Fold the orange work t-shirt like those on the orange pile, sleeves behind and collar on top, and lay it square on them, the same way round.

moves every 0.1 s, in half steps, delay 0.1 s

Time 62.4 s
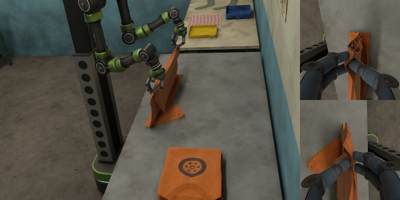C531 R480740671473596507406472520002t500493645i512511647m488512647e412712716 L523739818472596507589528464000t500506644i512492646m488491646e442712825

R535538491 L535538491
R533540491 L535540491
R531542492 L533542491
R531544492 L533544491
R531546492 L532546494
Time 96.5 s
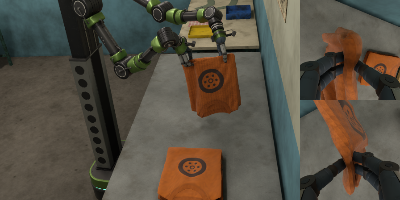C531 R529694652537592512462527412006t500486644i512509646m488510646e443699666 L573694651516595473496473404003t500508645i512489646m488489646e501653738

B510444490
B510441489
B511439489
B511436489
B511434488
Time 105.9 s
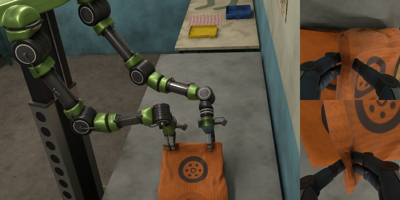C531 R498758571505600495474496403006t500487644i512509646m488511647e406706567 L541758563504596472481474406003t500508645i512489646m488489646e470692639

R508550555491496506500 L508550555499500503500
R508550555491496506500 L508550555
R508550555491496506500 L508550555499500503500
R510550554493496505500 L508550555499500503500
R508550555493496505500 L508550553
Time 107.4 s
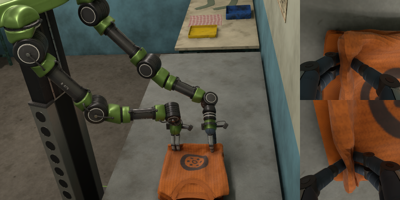C531 R503778593497598483480482404007t500487644i512511646m488512647e418699576 L546778584502595470481471406003t500508645i512488646m488488647e479687646

hold
hold
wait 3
R498508505t500520490i500482492m500480491 L500504504t500477487i500519492m500519492
R498506505t500504498i500498499m500497498 L498502507t500494496i500502498m500503498
R498502507t500474504i500527503m500526502 L499500509t500527503i500474502m500474502
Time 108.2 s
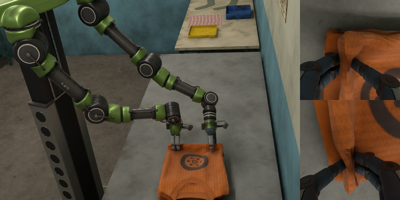C531 R503778594497598483480482404008t500487644i512511646m488513647e418699576 L546778585501595470481470406004t500509645i512488646m488488647e479687646

R499500509t500459503i500542501m500541501 L500498511t500546501i500458501m500458501
R500498511500500500500t500458501i500541500m500541500 L500496511500500500500t500548500i500459500m500459500
R500496511t500471498i500538495m500538495 L497498514498500501500t500534497i500469498m500462498
R500494511t500488498i500519497m500516497 L498496511t500514498i500484497m500477496
R500494511498500501500i500506499m500504499 L501494513496500500500t500503499i500494498m500493498
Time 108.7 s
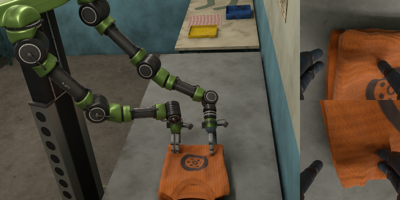C531 R504777596497598483480482404103t500441646i512561646m488561646e419699577 L546777587501595469482470406100t500560645i512443647m488441647e477689648

R499496513i500497501 L501494513496502500500t500499500i500499500m500501500
R499496513m500497501 L499496513
R501498513 L501496513496500501500m500503501
R501496513501500502500m500499500 L501496513496500501500i500501500
R501492514i500499500m500499500 L501492514496500501500
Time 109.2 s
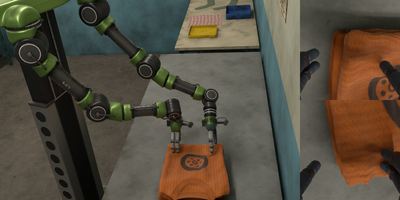C531 R504776598496598482480482404100t500441646i512558647m488558647e419698578 L547776590500594467481467407100t500559645i512442647m488442647e477690649

R500488517 L500488517
R501486519 L500486517
R501486519 L499484520
R503486518 L501484519
R503486518 L501484519
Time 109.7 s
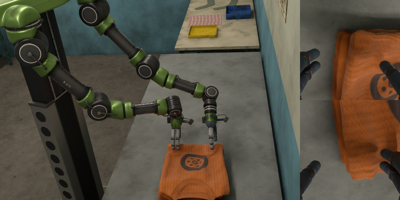C531 R504774602495598482481482404099t500441646i512558647m488558647e420698579 L547774593500594466481466408099t500559645i512443647m488442647e475692652

R503484518 L501486519
R500484517 L502484516
R501482513 L501482513502500499500
R498478507501500497500 L499476509
R500468504502498495500 L498468505503498497500
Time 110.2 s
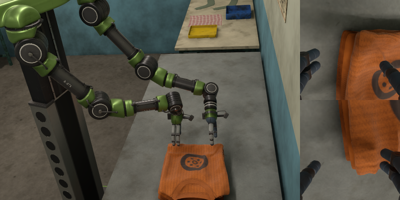C531 R505770605496598482481482404099t500441646i512558647m488558647e421697580 L548770596500594466481467408099t500559645i512443647m488442647e473694654

R497460503504498494500 L497460503504498494500
R496452501506498493500 L498450501506498493500
R496448500506500493500 L498446501506498493500
R495448498508502493500 L497442499505500496500
R495448498510504494500 L497444497505500496500
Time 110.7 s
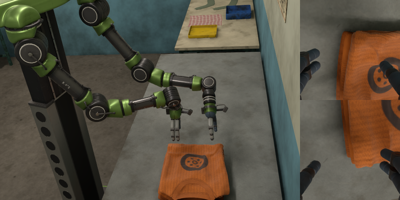C531 R505761605500599486480486403099t500441646i512558647m488558647e417700579 L548761597504595469481471406099t500559645i512443647m488442647e468698655

R492450495512506493500 L498444494
R488450492512506493500 L498444494
R485452489512506491500 L499444492
R482452488512506491500 L498444490502500499500
R479454485512506491500 L499444487
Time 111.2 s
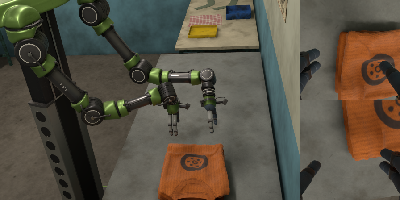C531 R503751604505600494476495403099t500441646i512558647m488558647e411703577 L548750595505596471481472406099t500559645i512443647m488442647e466698654

R476454483512506491500 L500444485
R472456479510506492500 L502444482501500497500
R470456477512506491500 L501444480
R466456474512508493500 L501444476501498497500
R463458471512508493500 L501446474
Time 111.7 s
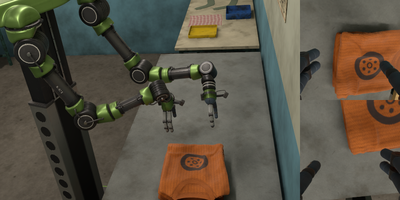C531 R499742600511599501472505404099t500441646i512558647m488558647e403706574 L549738592506596472480473406099t500559645i512443647m488442647e467697653

R461460470512506493500 L501446474502500499500
R459462467510506492500 L500448472502500499500
R456462464510506492500 L501446470
R453462462512506491500 L502446467501500497500
R450466459512506491500 L503446464
